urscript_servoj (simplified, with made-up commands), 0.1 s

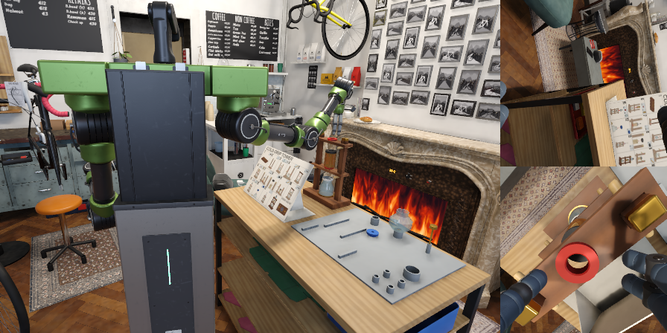R joints 57 70 63 25 -99 153, 502 -780 392, 1 1 -100, -95 32 -1, 65, tips 0 -41 145, 12 41 146, -12 41 147. L joints 23 11 98 103 -86 86, 610 195 183, 57 -72 -40, -10 -54 84, 126, tips 0 75 145, 12 -74 147, -12 -74 147. Torso joints 576. Base. Camera -861 -97 657, 94 -17 -31, -17 -99 2
right: servoj([0.9960, 1.2278, 1.1037, 0.4334, -1.7284, 2.6765])
right: rq_move(124)
right: set_thumb([0.000, -0.041, 0.145])
right: set_index([0.012, 0.041, 0.146])
right: set_middle([-0.012, 0.041, 0.147])
left: servoj([0.4054, 0.1895, 1.7145, 1.8012, -1.5049, 1.5015])
left: rq_move(0)
left: set_thumb([0.000, 0.075, 0.145])
left: set_index([0.012, -0.074, 0.147])
left: set_middle([-0.012, -0.074, 0.147])
set_torso([0.576])
set_base([0.000, 0.000, 0.0000])

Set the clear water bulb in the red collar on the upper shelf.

right: servoj([1.0790, 1.2617, 1.1082, 0.4582, -1.7837, 2.6815])
right: rq_move(120)
right: set_thumb([0.000, -0.042, 0.145])
right: set_middle([-0.012, 0.042, 0.147])
left: servoj([0.4048, 0.1885, 1.7168, 1.8004, -1.5042, 1.5024])
set_base([0.000, 0.000, 0.0004])
